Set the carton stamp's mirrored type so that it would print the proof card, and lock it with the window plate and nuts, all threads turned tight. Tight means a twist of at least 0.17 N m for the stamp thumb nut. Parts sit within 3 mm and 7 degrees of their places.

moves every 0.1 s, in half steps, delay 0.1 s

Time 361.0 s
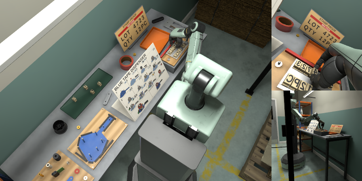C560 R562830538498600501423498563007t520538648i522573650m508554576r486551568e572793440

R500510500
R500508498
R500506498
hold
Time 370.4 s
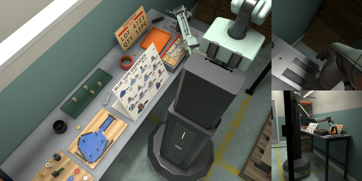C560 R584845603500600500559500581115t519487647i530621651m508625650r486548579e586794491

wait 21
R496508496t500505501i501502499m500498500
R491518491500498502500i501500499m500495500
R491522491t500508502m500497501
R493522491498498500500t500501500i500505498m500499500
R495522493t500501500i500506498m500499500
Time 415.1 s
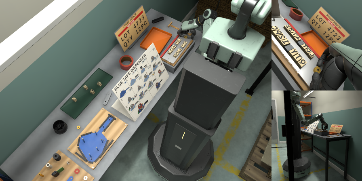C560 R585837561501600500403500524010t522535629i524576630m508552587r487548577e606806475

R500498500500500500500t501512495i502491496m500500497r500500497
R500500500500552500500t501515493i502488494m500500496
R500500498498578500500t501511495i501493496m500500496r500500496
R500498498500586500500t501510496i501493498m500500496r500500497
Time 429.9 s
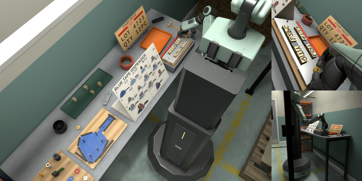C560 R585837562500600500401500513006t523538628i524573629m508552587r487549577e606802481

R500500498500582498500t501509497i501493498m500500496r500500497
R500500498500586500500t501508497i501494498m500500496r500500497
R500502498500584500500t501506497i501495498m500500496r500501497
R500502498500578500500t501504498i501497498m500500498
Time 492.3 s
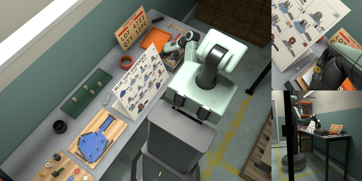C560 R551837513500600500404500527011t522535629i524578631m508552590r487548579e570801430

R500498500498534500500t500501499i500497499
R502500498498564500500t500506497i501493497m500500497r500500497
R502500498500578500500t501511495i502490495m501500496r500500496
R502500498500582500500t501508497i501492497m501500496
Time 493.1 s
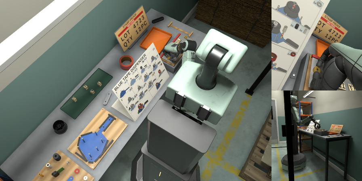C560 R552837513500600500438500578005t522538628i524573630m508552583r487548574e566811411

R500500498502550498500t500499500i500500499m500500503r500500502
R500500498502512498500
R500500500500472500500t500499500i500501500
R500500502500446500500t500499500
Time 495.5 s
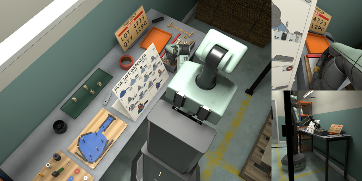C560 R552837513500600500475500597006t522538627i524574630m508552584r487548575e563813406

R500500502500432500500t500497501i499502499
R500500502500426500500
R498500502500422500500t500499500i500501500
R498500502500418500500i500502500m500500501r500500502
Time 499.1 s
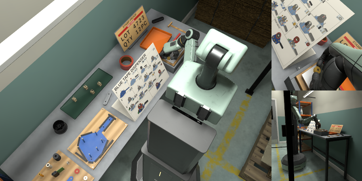C560 R551837513500600500401500511010t522535629i523577630m507552589r487548579e571800431

R502498500500552500500t502517492i503485493
R502498498500574500500t502513495i502490496m500500496r500500496
R502500498500582500500t502513495m500500496r500500497
R500500498500582500500t501511495i501490496m500500496r500500497
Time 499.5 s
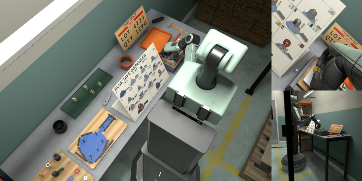C560 R551837513500600500413500549005t522539628i524574629m508552584r487548574e570805424

R500500498500580500500t501509495i501491496m500500496r500501497
R500500498500576498500t501508496i501493497m500500496r500501497
R500500498500570498500t501504498i501496498m500500499r500500499
R500500498500560500500t500501500i500499500m500500502r500499502
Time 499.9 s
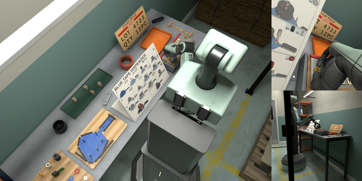C560 R552837513500600500455500589006t522539628i524574629m508552578r487549570e565811410

R500500500502532500500t500500501i500501500m500500503
R500500500500490498500t501499500
R500502502500456498500t501499500i500501500
R500502502500438500500i500501500
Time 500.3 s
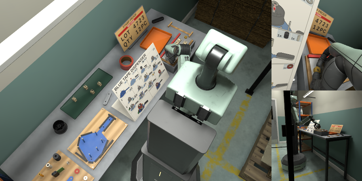C560 R552837513500600500469500595008t522537629i524575630m508552581r487548573e564813406

R500500502500428500500t500498500i500502500
R500500502500424500500
R498500502498420500500m500500501r500500501
R498498502498418502500m500500505r500500504
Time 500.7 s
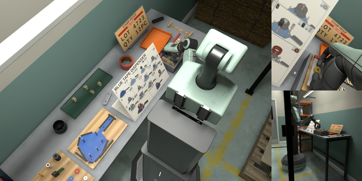C560 R551837513501600501421500561011t522535629i524577630m508552581r487548573e568809416

R498498502500420502500t500503500i500498501m500500508r500500507
R498498500500430500500t500502499i500499500r500500505
R498498500498460500500t501507497i501494497m500501500r500501500
R500498500498510502500t501513495i502489495m500500496r500500496
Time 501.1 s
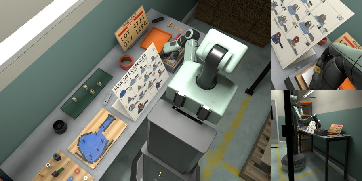C560 R551837513500600501401500515009t522536628i524576630m508552589r487548579e570800431

R502498500498552500500t501514494i502488494
R502500498500574500500t501511496i501491497m500500496r500500497
R500500498500582500500m500500496r500500497
R500500498500582500500t501509496i501492497m500500496r500500497
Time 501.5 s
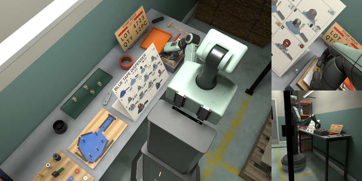C560 R551837513500600500409500542005t523539628i524574629m508552584r487548575e570805424

R500502498500580500500t501507497i501494497m500500496r500501497
R500502498500576500500t501505498i501496498m500500496r500501497
R500502498502568498500t500503499i500498499m500500499r500500499
R500502498502558498500t500501500i500499500m500500502r500499502
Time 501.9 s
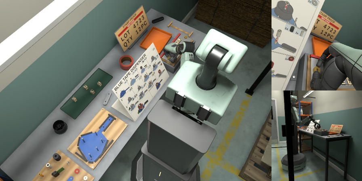C560 R552837513499600500455500589005t523539628i524574630m508552578r487549570e566811410

R500500498500534498500t500499500i500501500m500500503
R500502500500492498500
R500502502500456500500t501499500i500501500
R500500502500438500500t501499500i500501500
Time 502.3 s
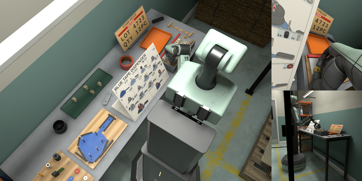C560 R552837513500600500465500594007t522538628i524575630m508552581r487548573e564813406

R500500502500428500500t500497501i500502500
R498500502498422500500
R498500502498420500500t500498500
R498498502500418502500m500500503r500500502
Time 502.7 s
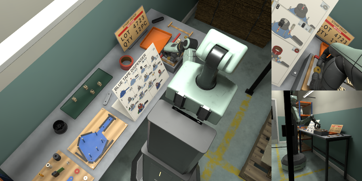C560 R551837513501600500426500567010t523535629i524577630m508552581r487548573e568809416

R498498502500420502500t500503500i500498501m500500509r500500507
R498498500498430500500t500504499i500498500m500500507r500500506
R500498500498462500500t499500500i499500500m500500504r500500504
R500498500500510502500t499500500i500499500
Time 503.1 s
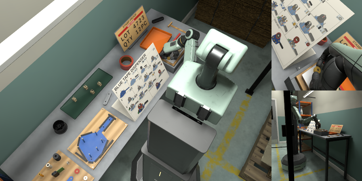C560 R551837513500600500401500511008t523537629i524576630m508552589r487548579e570800431

R500498500500550500500t500505498i501494498m500500498r500500498
R502500498500574500500t501510496i502490496m500500496r500500496
R502500498500582500500t501511495i502490495
R502500498500582500500t501508497i501493497m500500496r500500496
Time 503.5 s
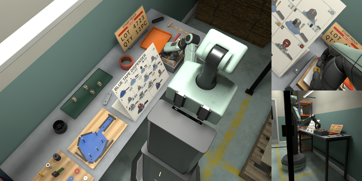C560 R551837513500600500413500550005t522538628i524573630m508552586r487548576e570805424

R500500498500578500500m500500496r500500497
R500500498502576500500t501506498i501494498m500500496r500500497
R500500498502570500500t501503499i501496499m500500499r500500499
R500500498500558498500t500500499i500499500m500500502r500500502
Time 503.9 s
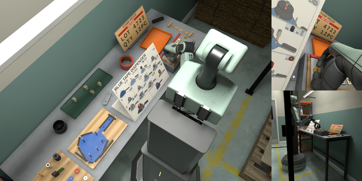C560 R552837513500600500450500586005t522539628i524573630m508552582r487548573e565811410

R500500498500542498500t500499500i500500499m500500503
Ri500501500
R500502498500504500500t500499500i500501500
Rt501498500i500502499
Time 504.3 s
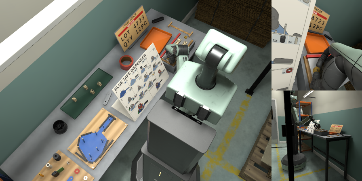C560 R552837513500600500479500598007t522537628i524574630m508552584r487548575e563813405

Ri500502499
R500500500t500499500i499502500
R500500500500498500500m500500501
R500500502500482500500t500499500i500501501m500500503r500500503
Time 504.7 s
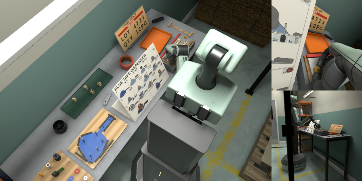C560 R552837513500600500479500598010t522536628i524577630m508552584r487548575e563813405

R500500502500462500500i500501500m500500504r500500504
R500498502500444500500i500501500
R500498502500432500500m500500502r500500502
R500500502500426500500
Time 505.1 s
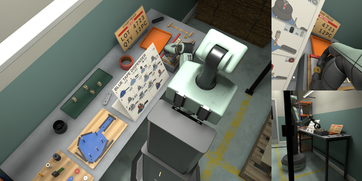C560 R552837513500600500454500589011t522535628i524578630m508552588r487548578e565812409

R498500502500422502500
R498498502500418502500
R500498502500418500500t500501501i500499501
R498498502498426500500t500503501i500496501
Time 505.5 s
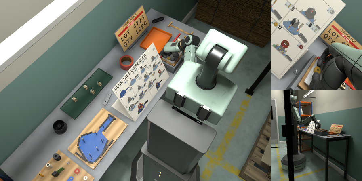C560 R551837513500600501409500540011t522535628i523578630m508552589r487548579e569806422

R498498500498440502500t500504499i500496499
R498498500498486502500t501510495i502491495m500500497r500501497
R500498500498536500500t501513494i502490494m500500496r500500496
R500498500500566500500t500510496i501493497m500500496
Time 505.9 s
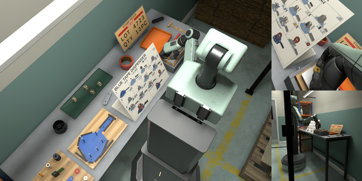C560 R551837513500600500401500512007t523537628i524574629m508552588r487548578e571799432

R500498500500578500500t501510496i501493497m500500496r500500497
R500500498500582500500t502509496m500500496r500500497
R500500500500582498500t502508497i501495498m500500496r500500497
R500500498500578498500t502506498i500496499m500500496r500501497
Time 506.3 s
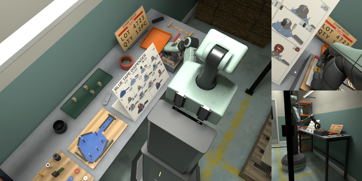C560 R552837513500600499427500568005t521539628i524573629m508552582r487548573e568808418

R500500498502574500500t502504498i501497499
R500500498502564500500t500502499i500499499m500500501r500500501
R500500500502550498500t500499500i500500499m500500503r500499502
R500500500500514498500
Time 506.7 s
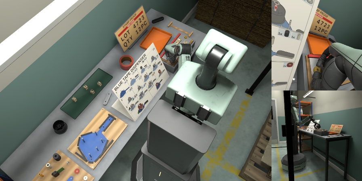C560 R552837513499600500470500595005t521539628i524574629m508552580r487549572e564812407

R500500500500472500500t500499500i500501500m500500501
R500500502500446500500t500499500i500501500
R500500502500432500500t500498500i500502500
R500500502500424500500t500498500i500502500
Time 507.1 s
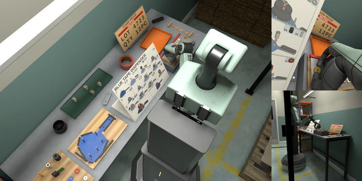C560 R551837513500600500448500586008t521537628i524575629m508552582r487548573e565812409

R498500502500422500500t500498500
R498500502500420500500m500500502r500500502
R498500502498418502500t501501500i499500501m499500508r500500507
R498498502498426502500t501502500
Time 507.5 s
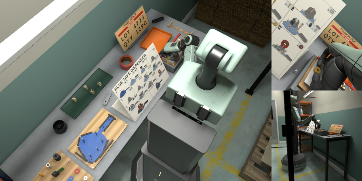C560 R551837513501600501409500541011t521534628i524577629m508552583r487548574e569806422

R500498500498440500500t501505499i500497500m500501504r500500503
R500498498498486500500t502511496i502491496m500501497r500501497
R500498500500534500500t502516493i503486493m500500496r500500496
R500500498500564500500t502512494i502490495m500500496r500500496
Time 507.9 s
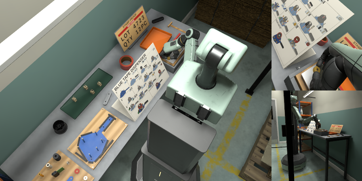C560 R551837513500600500401500516006t522538628i524574629m508553587r487549577e571799432

R500500498500580500500t501513495i501490496m500500496r500500497
R500500498500584500500t502512495m500500496r500500497
R500500498500582500500t502510496i501491497m500500496r500501497
R500500498500578500500t502508496i501493497m500500496r500501497
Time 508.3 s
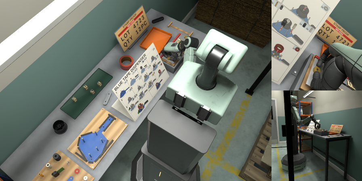C560 R552837513500600500427500568005t521539628i524574629m508553581r487549573e568808418

R500500498502574500500t502506497i501495498r500500498
R500500498502566500500t500502499i500498499m500500501r500499500
R500500500500550498500t499500500i500500499m500500503r500499502
R500500500500512498500t500499500i500501500
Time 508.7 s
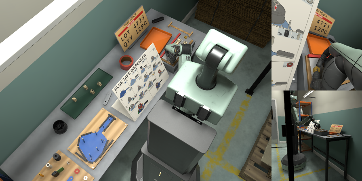C560 R552837513499600500470500595006t521539628i524574630m508553579r487549571e564813407

R500500502502474500500
R500502502500446500500t501499500i500501500
R498502502500432500500t500498500i499502500
R498500502500426500500i500502500
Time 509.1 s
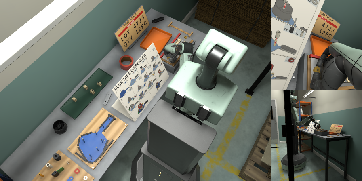C560 R552837513500600500448500585008t522537628i524576629m508553581r487548573e565812409

R498500502500422500500i500501500
R498498502498418500500t500499500m500500502r500500502
R500498502498418502500t501501501i500500501m500500508r500500507
R500498502498426502500m500500508
